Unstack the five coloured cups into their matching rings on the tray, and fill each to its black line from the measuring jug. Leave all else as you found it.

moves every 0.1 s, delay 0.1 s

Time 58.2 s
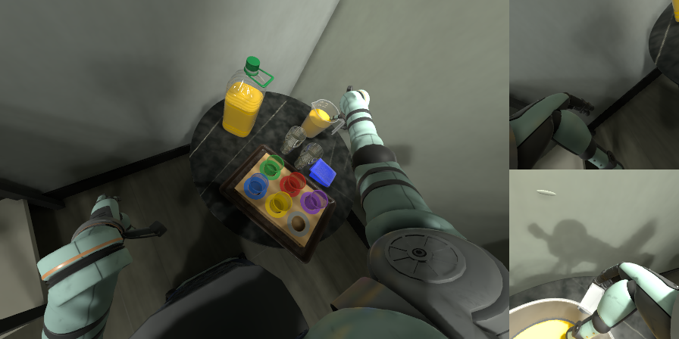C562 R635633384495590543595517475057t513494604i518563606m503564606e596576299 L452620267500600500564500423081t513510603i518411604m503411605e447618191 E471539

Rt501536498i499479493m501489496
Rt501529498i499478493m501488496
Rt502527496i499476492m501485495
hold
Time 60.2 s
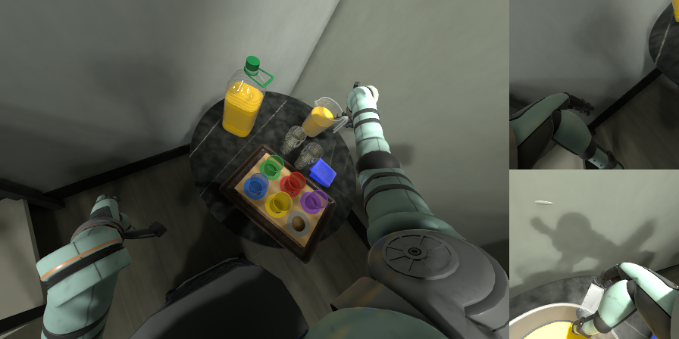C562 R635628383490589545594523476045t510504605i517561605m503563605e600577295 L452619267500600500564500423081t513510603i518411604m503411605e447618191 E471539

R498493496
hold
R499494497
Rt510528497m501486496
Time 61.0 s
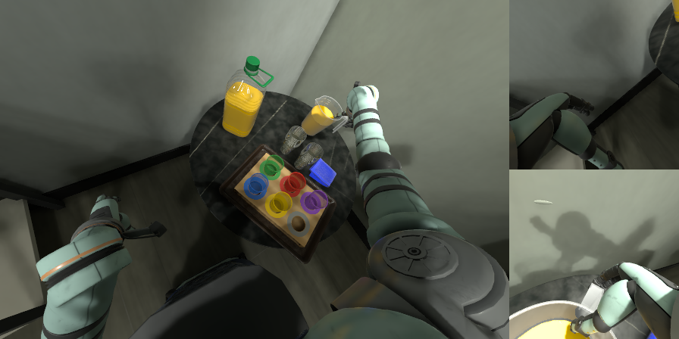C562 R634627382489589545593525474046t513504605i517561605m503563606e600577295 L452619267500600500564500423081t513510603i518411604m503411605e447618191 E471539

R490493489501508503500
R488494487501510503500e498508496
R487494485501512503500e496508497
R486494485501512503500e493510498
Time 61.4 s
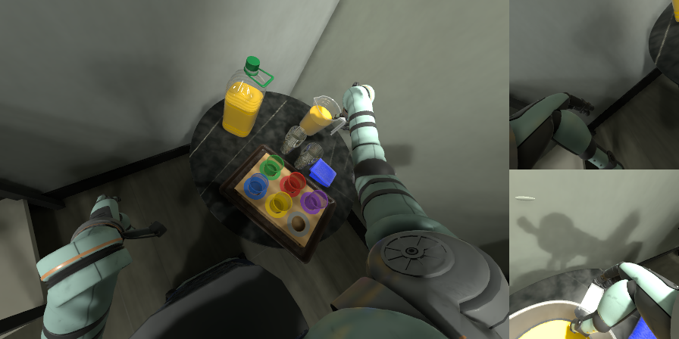C562 R630627378495588547589525462046t513504605i517561605m503563606e600581292 L452620267500600500564500423081t513510603i518411604m503411605e447618191 E471539

R486494485501512502500e490511499
R485495486501512502500e484514500
R484495487501512503500e479515502
R484496487501513503500e476514503
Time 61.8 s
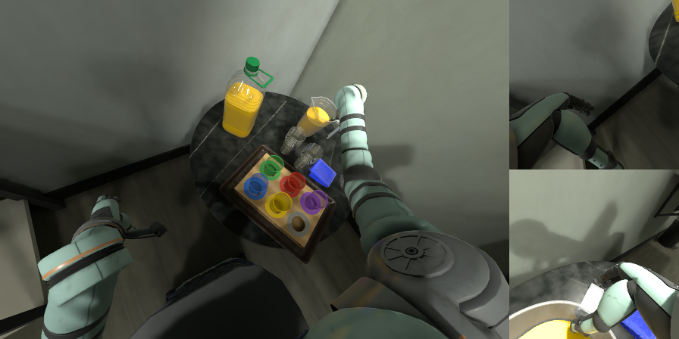C562 R625622370504588547580525445046t513504605i517561605m503563606e595582288 L451615266500600500563500422081t513510603i518411604m503411605e445613190 E471539

R484495487501513502500e470513504
R483495487501512502500e463512506
R482496488501512502500e459509507
R483498489502512502500e460505507
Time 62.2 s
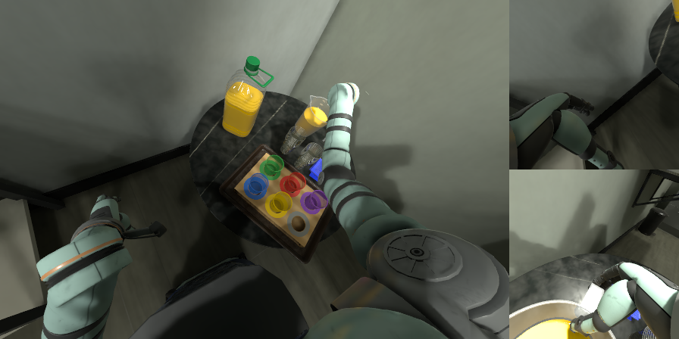C562 R618627367512589545569525432046t514504605i517561605m503563606e583594291 L452619267500600500564500423081t513510603i518411604m503411605e447618191 E471539

R485498490502511502500e465501506
R488499492501508502500e474499505
R492502494501505501500e484499503
R496504496501502501500t506528497m500486496e492500501
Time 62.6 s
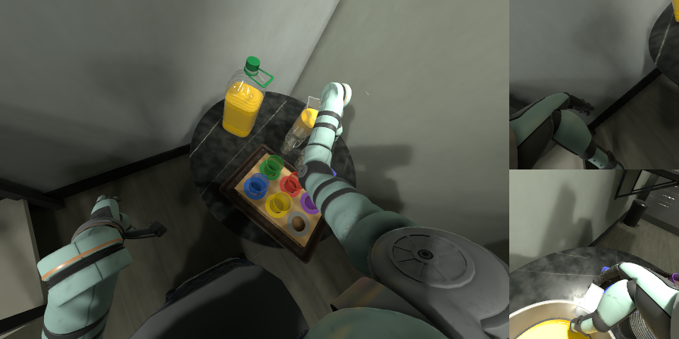C562 R613628364518589542558525423046t514504605i517561605m503563606e568595294 L452620267500600500564500423081t513510603i518411604m503411605e447618191 E471539

R499503498500500500500e497499501
R499502498499500499500e498499502
R499501498500500500500e498498502
R499500498501500500500e498498501
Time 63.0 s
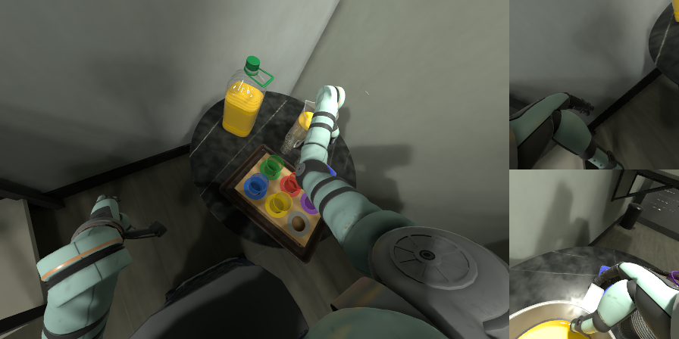C562 R612632363521590538558520421046t513504605i517561605m503563606e566595294 L452620267500600500564500423081t513510603i518411604m503411605e447618191 E471539

Re499499501
hold
hold
hold
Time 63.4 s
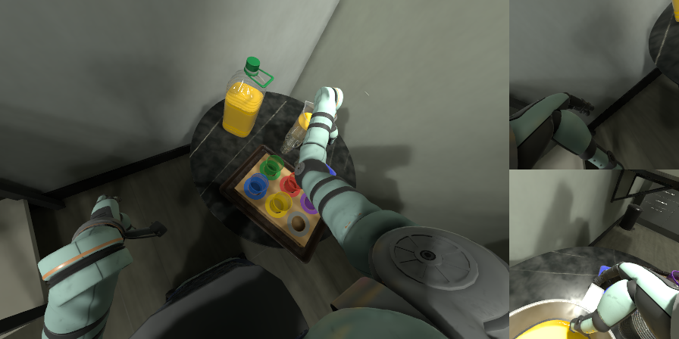C562 R612633363522590538558519421045t514504605i517561605m503562606e565595295 L452620267500600500564500423081t513510603i518411604m503411605e447618191 E471539

R499495498501500502500
hold
Rt504528497m500487496
hold
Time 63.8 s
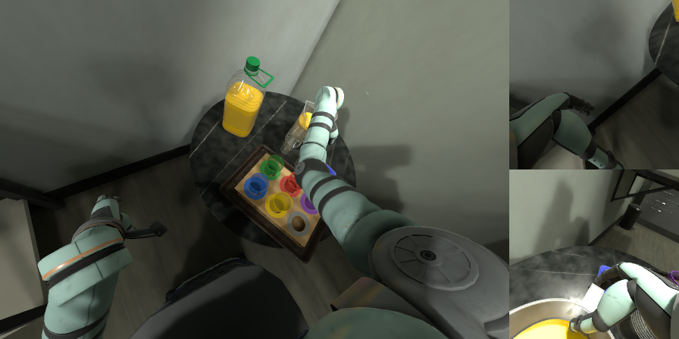C562 R612633363521590538558520421045t515504605i517561605m503562606e565595295 L452620267500600500564500423081t513510603i518411604m503411605e447618191 E471539

R499495498501500502500
hold
hold
Rt503528497
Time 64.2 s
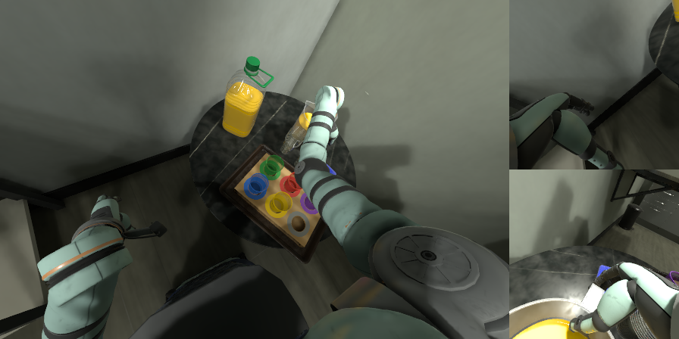C562 R612633363520591537558519421045t515504605i517561605m502562606e565594295 L452620267500600500564500423081t513510603i518411604m503411605e447618191 E471539

R500497499501500499500t502521499i500483496m501490497
Rt501507500i500494499m500497499
Rt500499500i500501500m500501500
Rt500499500i500501500m500501500
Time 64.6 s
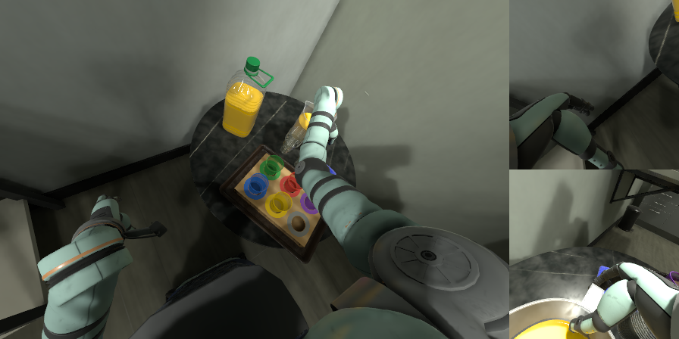C562 R612633363522591537558518421047t514503605i517562606m503563606e565594295 L452620267500600500564500423081t513510603i518411604m503411605e447618191 E471539

Rt500499500i500502500m500502500
Rt500499500i500502500m500502500
Rt500495500i500507500m500507500
Rt499490499i500516499m500516499
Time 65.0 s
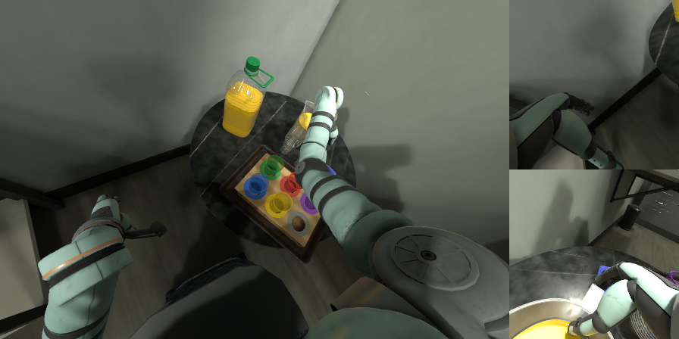C562 R612633363521590537558519421052t514500604i517564606m502565606e565594295 L452620267500600500564500423081t513510603i518411604m503411605e447618191 E471539

Rt499491499i500515500
Rt498494498m501509499
R500496499t498498499m501503500
R500490499502500499500
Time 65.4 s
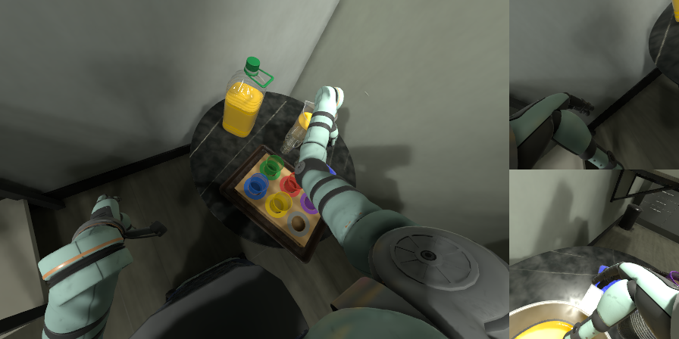C562 R612632363521590537558519421079t514489603i517580606m503580605e565595295 L452620267500600500564500423081t513510603i518411604m503411605e447618191 E471539

R500481500t499502500e491497504
R500469500t499504501e484491509
R500462499500498499500t500502501i500501500m500502500e483487511
R501468498498492499500t500503502
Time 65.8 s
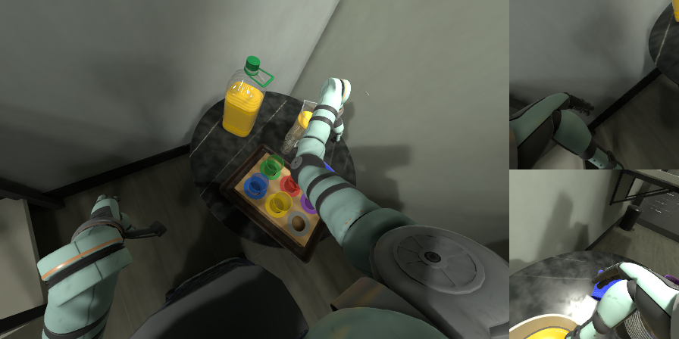C562 R613623363521590539558520421077t512490603i517580606m503580605e561593297 L452619267500600500564500423081t513510603i518411604m503411605e448618191 E471539

R502479497497486500500t501503502
R503486498497483500500t501504501
R503489498497482499500t500505501
R503490498496482499500t500504500
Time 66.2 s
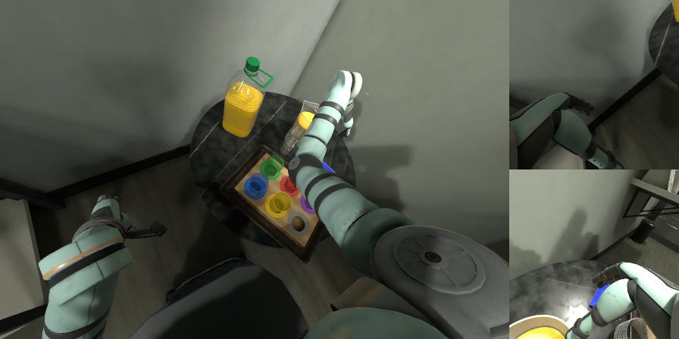C562 R614610360514591539573517434076t513493604i517581606m503582605e559588295 L452615267500600500563500422081t513510603i518411604m503411605e446613191 E471539

R503491497496482499500
R502491498497481499500
R501492498497481499500
R502493498497482498500e514508491
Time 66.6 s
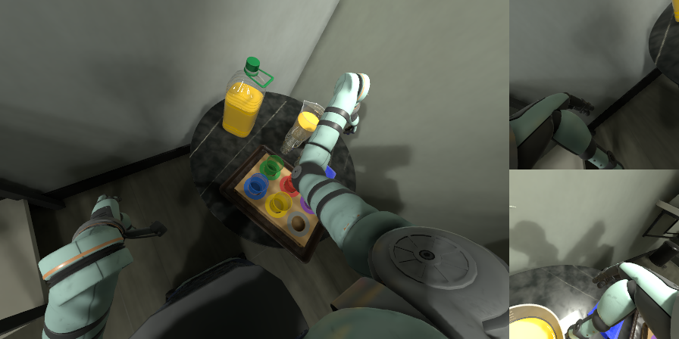C562 R615607360505593536589512457072t513497604i517581606m503582605e563592291 L452614267500600500563500422081t513510603i518411604m503411605e446613191 E471539

R502493498497482498500e516508491
R501494498497481498500e514507491
R501494498497481498500e514505491
R500494499497482498500
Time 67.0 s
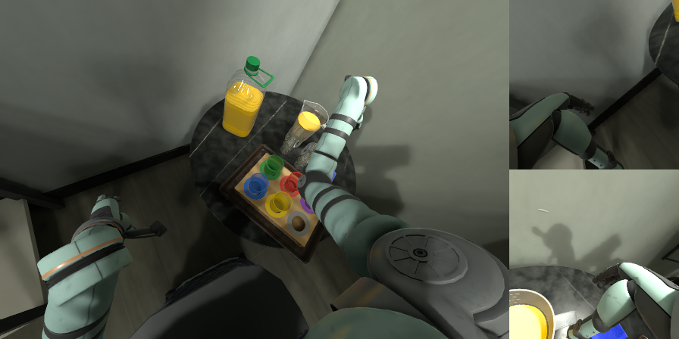C562 R615610362498595531599507485072t513497604i517581606m503582605e570600289 L452620267500600500564500423081t513510603i518411604m503411605e448618191 E471539

R500495499498482497500
R500496499498481497500
R500496499498481497500
R500496499499482497500
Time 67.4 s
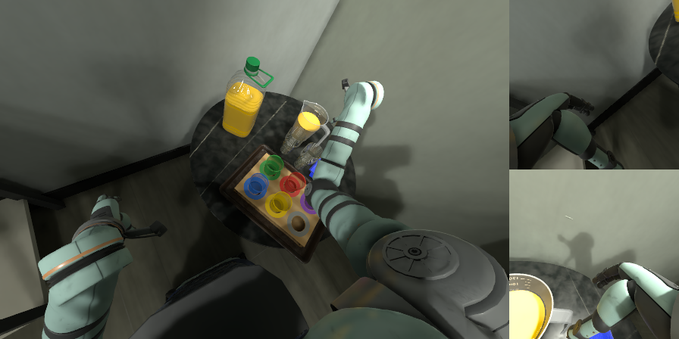C562 R614609362494596526599503513072t513497604i517581606m503582605e576603285 L452620267500600500564500423081t513510603i518411604m503411605e447618191 E471539

R500497498499482497500e519503488
R500498498499481497500
R499498499499481497500
R499498500499482497500
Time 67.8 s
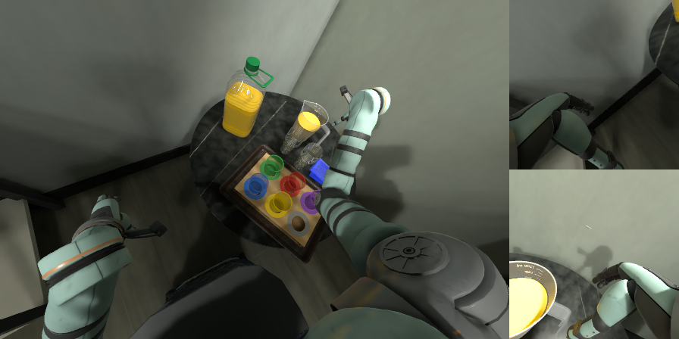C562 R614609361492597522591498541072t513497604i517581606m503582605e584604279 L452620267500600500564500423081t513510603i518411604m503411605e447618191 E471539

R499498499499482497500
R499498499500481497500
R499498499500481496500
R500498499501482496500e521496488
